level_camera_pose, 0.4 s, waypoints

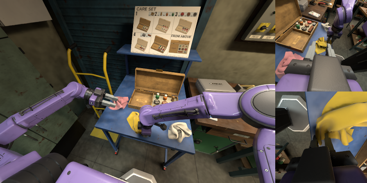R 47 579 233, 0 100 1, 7 -1 100, 25. L -133 409 339, 92 38 -8, -8 0 -100, 37. Base. Camera 1412, 0 69 72, 100 0 0
R512645308500600501507499600025 L467602335592538492492500400037 B500500500

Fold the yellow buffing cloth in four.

R512645308500600500507500600012
